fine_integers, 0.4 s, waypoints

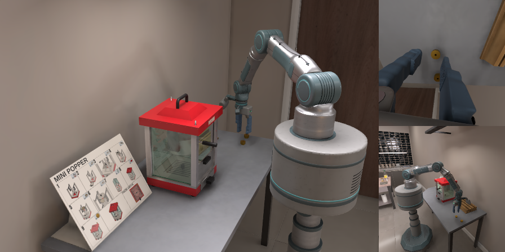R 572 -347 87, -1 0 -100, 100 0 -1, 44. Base. Camera -487 1380 959, 59 -71 -39, -77 -64 0
57183,-34731,8749,-22146,-22155,49,4394,0,0,0

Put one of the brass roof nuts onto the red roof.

57227,-35512,6471,-22201,-22234,79,4394,3,14,0
